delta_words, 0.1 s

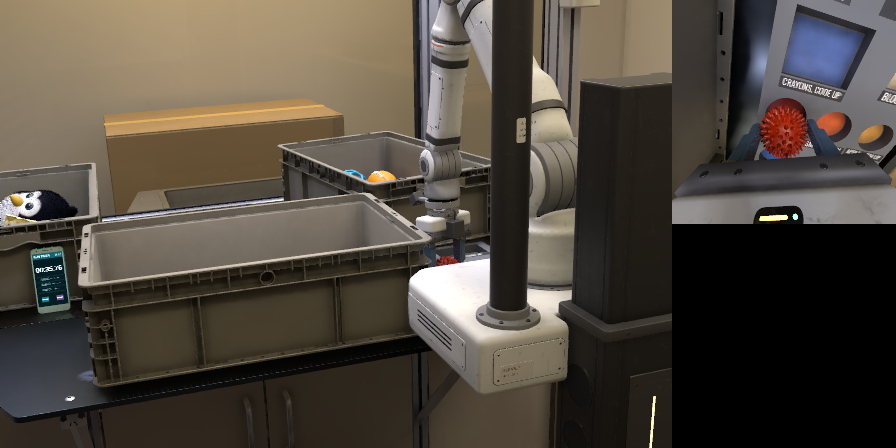R 200 565 1538, 3 100 -8, 81 2 59, 65. Base. Camera 626, -1 28 96, 100 5 0

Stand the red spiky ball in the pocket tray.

R down 2 away 1 close 9 B500500500
